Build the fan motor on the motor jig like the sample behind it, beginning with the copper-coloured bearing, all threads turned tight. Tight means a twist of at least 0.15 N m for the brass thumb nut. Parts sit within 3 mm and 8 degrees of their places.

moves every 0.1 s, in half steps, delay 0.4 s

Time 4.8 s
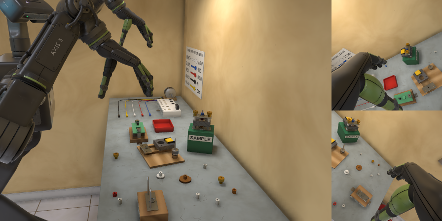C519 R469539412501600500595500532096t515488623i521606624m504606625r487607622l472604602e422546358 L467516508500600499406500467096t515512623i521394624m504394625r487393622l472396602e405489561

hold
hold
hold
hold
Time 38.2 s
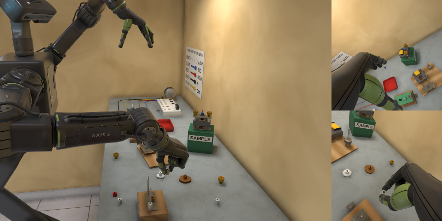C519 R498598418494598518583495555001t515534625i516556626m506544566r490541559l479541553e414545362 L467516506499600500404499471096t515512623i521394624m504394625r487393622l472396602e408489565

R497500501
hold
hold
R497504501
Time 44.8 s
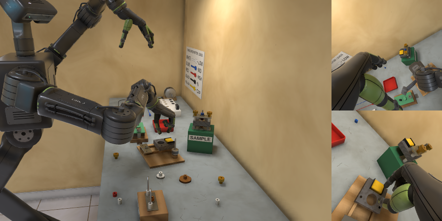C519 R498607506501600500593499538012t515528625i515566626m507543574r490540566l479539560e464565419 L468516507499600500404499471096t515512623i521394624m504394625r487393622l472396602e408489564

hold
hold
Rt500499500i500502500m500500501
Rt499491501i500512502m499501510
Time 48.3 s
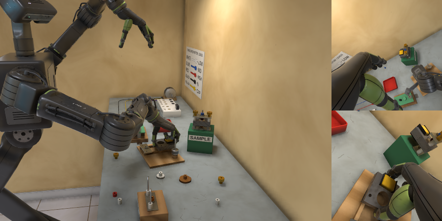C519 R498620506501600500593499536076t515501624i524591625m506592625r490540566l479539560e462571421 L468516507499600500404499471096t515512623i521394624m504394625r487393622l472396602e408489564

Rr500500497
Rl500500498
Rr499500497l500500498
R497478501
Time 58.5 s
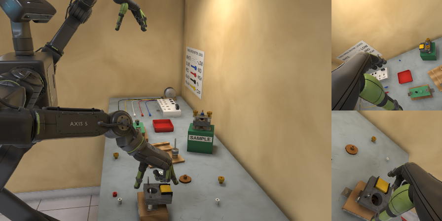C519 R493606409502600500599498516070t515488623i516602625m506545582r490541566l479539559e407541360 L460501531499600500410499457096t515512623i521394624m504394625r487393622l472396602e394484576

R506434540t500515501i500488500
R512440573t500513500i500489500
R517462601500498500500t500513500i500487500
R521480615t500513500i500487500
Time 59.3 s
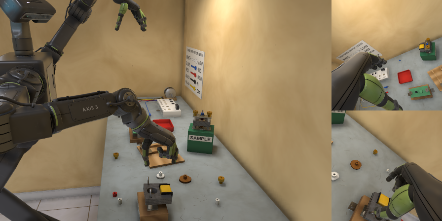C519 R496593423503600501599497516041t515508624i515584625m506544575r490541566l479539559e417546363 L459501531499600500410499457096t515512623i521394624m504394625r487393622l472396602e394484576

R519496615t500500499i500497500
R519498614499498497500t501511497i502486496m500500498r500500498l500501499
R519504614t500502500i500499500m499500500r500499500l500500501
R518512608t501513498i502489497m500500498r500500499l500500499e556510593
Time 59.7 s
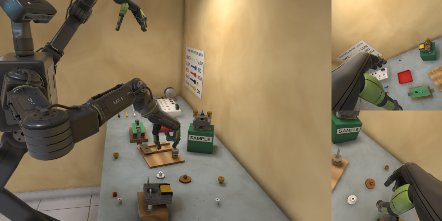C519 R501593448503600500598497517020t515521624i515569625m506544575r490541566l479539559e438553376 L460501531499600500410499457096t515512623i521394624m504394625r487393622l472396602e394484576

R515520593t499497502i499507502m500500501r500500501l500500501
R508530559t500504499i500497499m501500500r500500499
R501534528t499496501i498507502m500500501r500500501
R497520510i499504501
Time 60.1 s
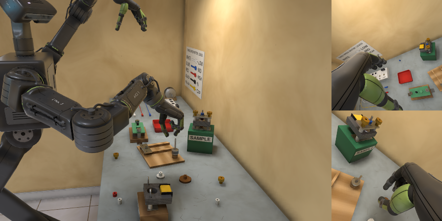C519 R506593472503600500598497518007t516529623i516559624m506544573r490541565l478539559e455558396 L460501531499600500410499457096t515512623i521394624m504394625r487393622l472396602e394484576

hold
hold
hold
R504508497500498500500
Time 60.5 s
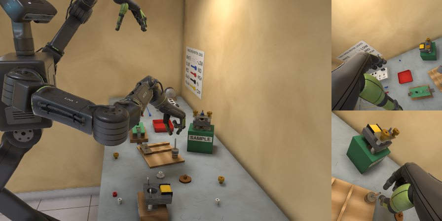C519 R508600487504600500598497518005t516531623i516560624m507544574r490540565l478539559e461561408 L460501531499600500410499457096t515512623i521394624m504394625r487393622l472396602e394484576

R508520493
R506528494
R501524498
R497514501
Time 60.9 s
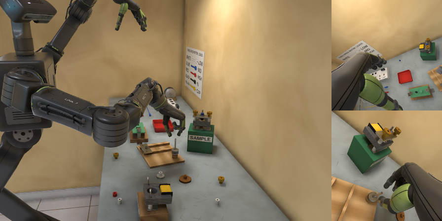C519 R508600487504600501598496518010t515529624i515565625m506544574r490540566l478539560e461561408 L460501531499600500410499457096t515512623i521394624m504394625r487393622l472396602e394484576

hold
hold
hold
hold
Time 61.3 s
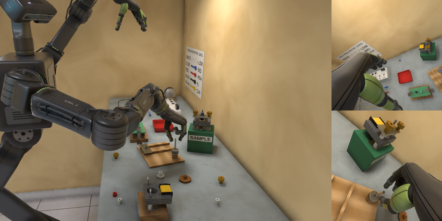C519 R509606486504600501598496519010t515529624i515565625m506544574r490540566l478539560e460564407 L460501531499600500410499457096t515512623i521394624m504394625r487393622l472396602e394484576

R497496501
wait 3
Rt500505500i500495500
hold
Ri501495500
Rt500504500i501494500
hold
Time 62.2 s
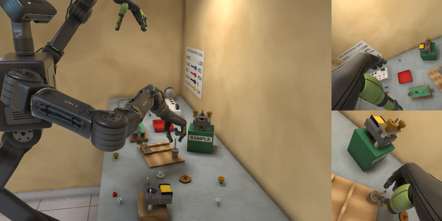C519 R509606486504600501598496519010t515529624i515565625m506544574r490540566l478539560e460564407 L460501531499600500410499457096t515512623i521394624m504394625r487393622l472396602e394484576

Rt500503500i500495500
Rt500504500i501494500
hold
Rt500501500i500497499
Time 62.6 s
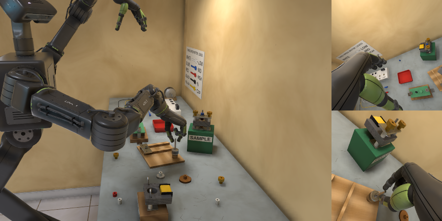C519 R509606486504600501598496519002t515534624i516559626m506544574r490540566l478539560e460564407 L460501531499600500410499457096t515512623i521394624m504394625r487393622l472396602e394484576

Rt500503499i500495498m500500498r500500498l501500498
Rm500500497r500500497
Rt501507498i501494498m500500497l501500497
Rm500500497r500500497
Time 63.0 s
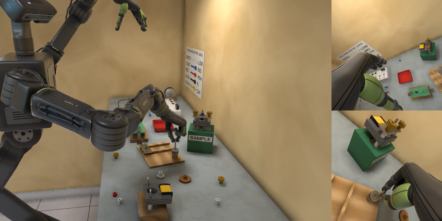C519 R509606486504600501598496519000t515536625i517554626m506544574r490540566l478539560e460564407 L460501531499600500410499457096t515512623i521394624m504394625r487393622l472396602e394484576

hold
Rt501505499m500500498r500501498l500501498
R497496501
R497494501
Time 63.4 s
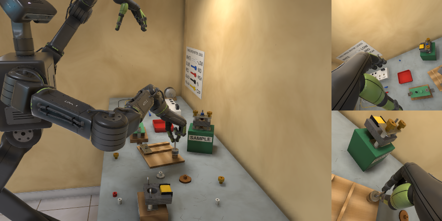C519 R509606486504600501598496519000t515536624i516553626m506544571r490540564l479539557e460564407 L460501531499600500410499457096t515512623i521394624m504394625r487393622l472396602e394484576

R499490502
R499488502
R497488501
hold
hold
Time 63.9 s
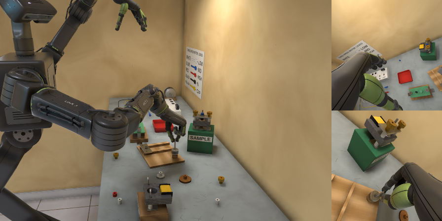C519 R509606486504600501598496519000t515536625i516553626m506544569r490541561l479540555e460564407 L460501531499600500410499457096t515512623i521394624m504394625r487393622l472396602e394484576

hold
R497468501
R497436494
R489422466
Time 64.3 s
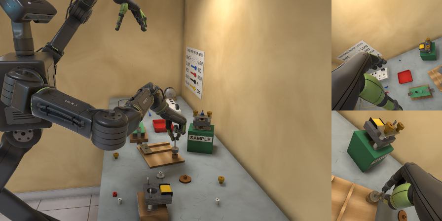C519 R509604486504600501598496519000t515536625i516553626m506544569r490541561l479540555e460563407 L460501531499600500410499457096t515512623i521394624m504394625r487393622l472396602e394484576

R481430435e478462440
R474450410
R471470395502500501500
R469486391
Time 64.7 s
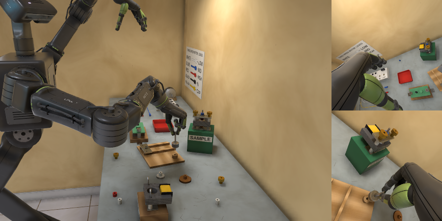C519 R509596485504600501598496519000t515536625i516553626m506544569r490541561l479540555e461561407 L460501531499600500410499457096t515512623i521394624m504394625r487393622l472396602e394484576

R470488392
R470490392
R469490394
R470488392
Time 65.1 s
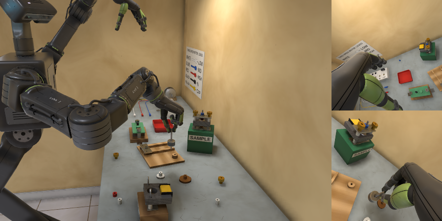C519 R504587465504600502598496519000t515536625i516553626m506544569r490541561l479540555e453555391 L460501531499600500410499457096t515512623i521394624m504394625r487393622l472396602e394484576

R470490392
R470490392
R471496395
R474510403
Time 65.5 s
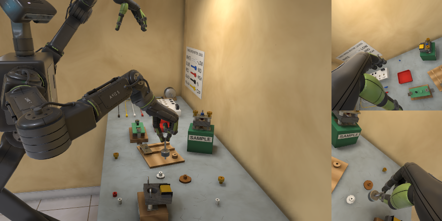C519 R498586441504600502598496519000t515536625i516553626m506544569r490541561l479540555e434551373 L460501531499600500410499457096t515512623i521394624m504394625r487393622l472396602e394484576

R476528416
R483538447e453490490
R492540482e483500498
R498524499
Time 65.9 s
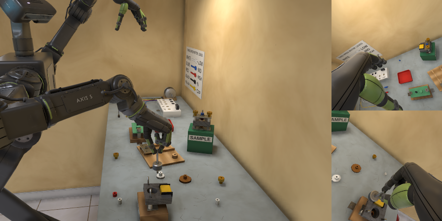C519 R492585418504600501598496519000t515536625i516553626m506544569r490541561l479540555e412544362 L460501531499600500410499457096t515512623i521394624m504394625r487393622l472396602e394484576

hold
hold
hold
R498500504
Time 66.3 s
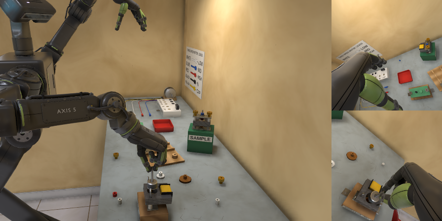C519 R490594408504600501598496519000t515536625i516553626m506544569r490541561l479540555e401540359 L460501531499600500410499457096t515512623i521394624m504394625r487393622l472396602e394484576

R498502504499500502500
R499502502
R499502502
R497504501
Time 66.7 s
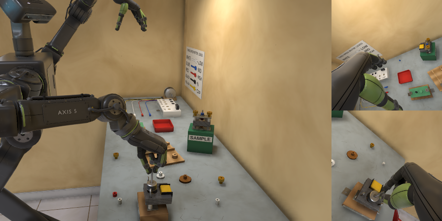C519 R490594408504600501598496519000t515536625i516553626m506544569r490541561l479540555e401540359 L460501531499600500410499457096t515512623i521394624m504394625r487393622l472396602e394485576

R496504503
R497506501
R497510501
R497510501
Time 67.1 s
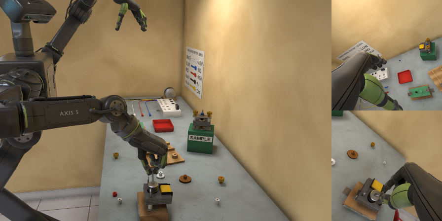C519 R490595408503600501598497519000t515536625i516553626m506544569r490541561l479540555e402540359 L460501531499600500410499457096t515512623i521394624m504394625r487393622l472396602e394484576

R496510503
R498510504
R497510501
R497504501
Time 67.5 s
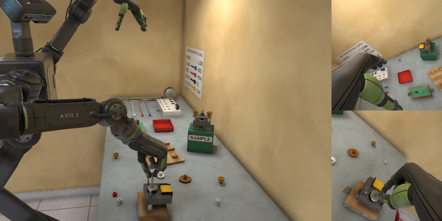C519 R490598408503600501598497519000t515536625i516553626m506544569r490541561l479540555e402540359 L460501531499600500410499457096t515512623i521394624m504394625r487393622l472396602e394484576

hold
hold
Rt500503499i500498499
Rt499500500i500499500
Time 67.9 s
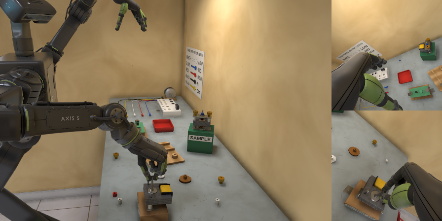C519 R490600408503600501598497519000t515536625i516553626m506544569r490541561l479540555e403540359 L460501531499600500410499457096t515512623i521394624m504394625r487393622l472396602e394485576

Rt500498500i500502500
Rt500495500i499504500
Rt501491500i499511499m500500501r500500501l500500501
R497498501t500493500m500500502r500500502l500499502
Rt500497500i499507500m500499503r500499503l500499503
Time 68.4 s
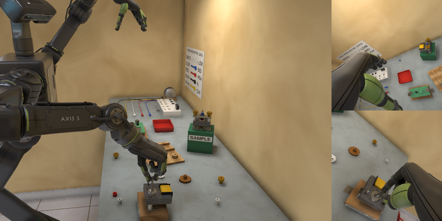C519 R490600408503600501598497519000t515536625i516555626m506544569r490541561l479540555e403540359 L460501531499600500410499457096t515512623i521394624m504394625r487393622l472396602e394485576

Rm500499503r500499503
Rm500500502l500500502
Rt500501500i500499500m500500502r500500502l500500502
hold
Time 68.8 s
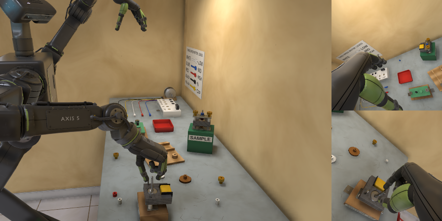C519 R490600408503600501598497519011t515528625i515564625m506544570r490541563l479540556e403540359 L460501531499600500410499457096t515512623i521394624m504394625r487393622l472396602e394485576

hold
R478474511501488498500
R456458521503474499500
R429482534506460501500
R407520545507446504500
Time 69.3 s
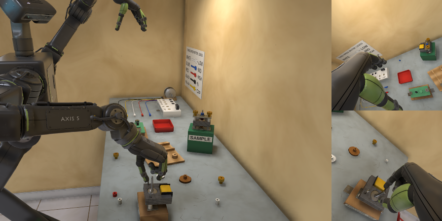C519 R490600408503600501598497519009t515529625i515564626m506543574r490540566l478539559e403540359 L460501531499600500410499457096t515512623i521394624m504394625r487393622l472396602e394484576

R398542549507438504500e454486500
R403550547507434504500e467500498
R423566540507438504500
R445580529507446504500
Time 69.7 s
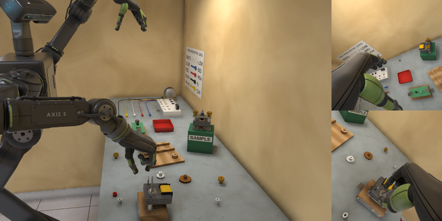C519 R479597414502600504591497541009t515529625i515564626m506543574r490540566l478539560e396537359 L460501531499600500410499457096t515512623i521394624m504394625r487393622l472396602e394484576

R471578516504462505500
R487560507503476504500
R495530504
R496510503
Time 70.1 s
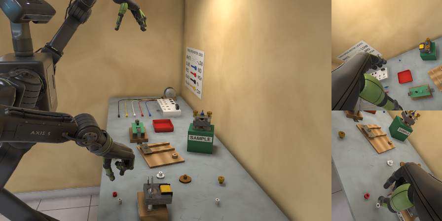C519 R460610422497600508564496577009t515529625i515564626m506543574r490540566l478539560e390536359 L459501531499600500410499457096t515512623i521394624m504394625r487393622l472396602e394485576

hold
hold
R502508505500498500500t500497500i500504500
R506520510
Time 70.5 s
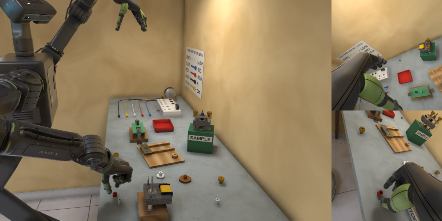C519 R458620424493599509552496585009t515529625i515564626m506543574r490540566l478539560e396540359 L460501531499600500410499457096t515512623i521394624m504394625r487393622l472396602e394485576

R505526507i500503500
R501522503
R497512501
R496504503
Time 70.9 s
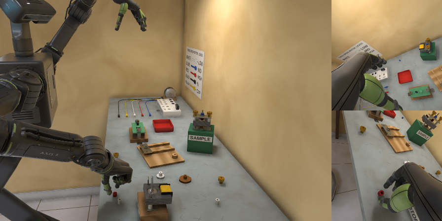C519 R458622424493599509551496586011t515528625i515566626m506543574r490540566l478539560e397540359 L459501531499600500410499457096t515512623i521394624m504394625r487393622l472396602e394485576

hold
hold
Rt500507500i500495500
hold
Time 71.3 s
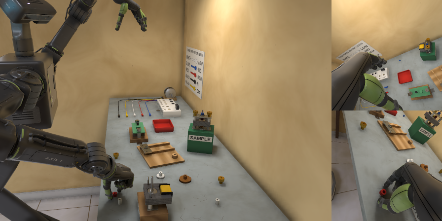C519 R459626425493599509551496586014t515526625i515568626m506543574r490540566l478539560e401542359 L460501531499600500410499457096t515512623i521394624m504394625r487393622l472396602e394485576

Ri500494500
Rt500507500i500494500
Rt500507499i500494500
Rt501508499i501494500
Rt500504499i500497499
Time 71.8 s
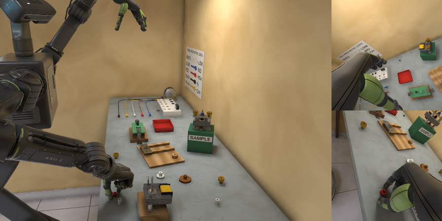C519 R459626425493599508551496586010t515529625i515564626m506543574r490540566l478539560e401542359 L460501531499600500410499457096t515512623i521394624m504394625r487393622l472396602e394485576

Rt501507498i501493498m500500499r500500499l501500499
Rt501509497i501492497m500500497r500500497l501500497
R499500502t501510497
Rm500500497r500500497
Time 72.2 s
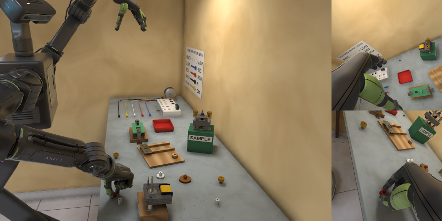C519 R459626425493599509551496586003t515533625i516559626m506543574r490540566l478539560e401542359 L459501531499600500410499457096t515512623i521394624m504394625r487393622l472396602e394485576

Rm500500497r500500497l500500498
hold
R499492502m500500497r499500497l500500498
R502458501500502500500
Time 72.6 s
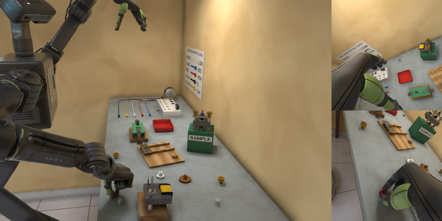C519 R459626425493599509551496586001t515534625i516558626m506543572r491540564l479539557e401542359 L460501531499600500410499457096t515512623i521394624m504394625r487393622l472396602e394485576

R510420499500506500500t500507498m500500497r500501498l500501498
R531402485498510499500t501506499i501495499m500501499l500501499
R555402471498514499500r500501500l500501500
R575412459500516500500i501494498m500500501
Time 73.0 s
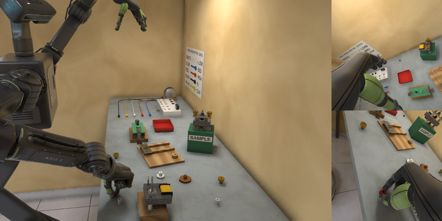C519 R459625425493599509551496586001t515535625i516558626m507543568r490540560l479539555e401541359 L460501531499600500410499457096t515512623i521394624m504394625r487393622l472396602e394485576

R587422454502516501500
R591430452500516500500
R584440455498514499500
R563470469500510500500
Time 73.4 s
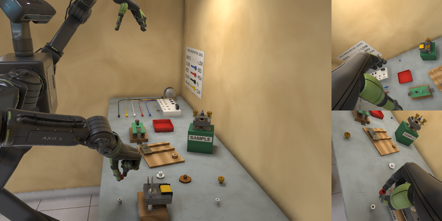C519 R468605420494599509559496581002t515535625i516559626m507544567r490541559l478540554e395539359 L459501531499600500410499457096t515512623i521394624m504394625r487393622l472396602e394485576

R537500482
R516510493
hold
hold
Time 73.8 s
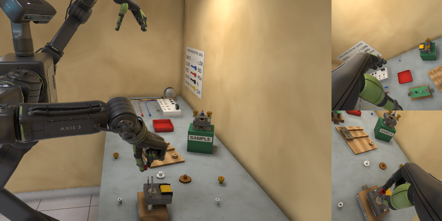C519 R486591410495599510567496574001t515534625i516558626m507544567r490541560l478540554e403542359 L460501531499600500410499457096t515512623i521394624m504394625r487393622l472396602e394485576

hold
R497506501
R498514499
R498514499
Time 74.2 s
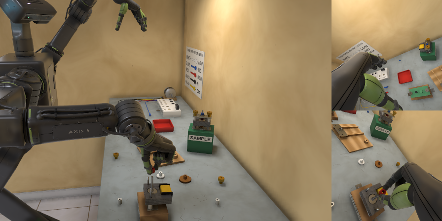C519 R490593408495599510568496573001t515534625i516558626m507544567r490541560l478540554e407543360 L460501531499600500410499457096t515512623i521394624m504394625r487393622l472396602e394485576

R497510501
R497508501
R497508501
hold
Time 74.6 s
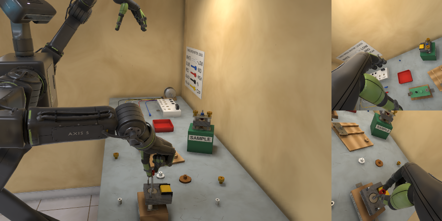C519 R490595408495599510568496573001t515534625i516558626m507544567r490541560l478540554e407543360 L460501531499600500410499457096t515512623i521394624m504394625r487393622l472396602e394485576

R496500503
hold
hold
R499510502
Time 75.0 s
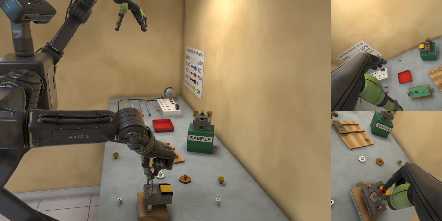C519 R490598408495599510568496573001t515534625i516558626m507544567r490541560l478540554e407543360 L460501531499600500410499457096t515512623i521394624m504394625r487393622l472396602e394485576

R499524502
R497534501
R497534501
R497530501
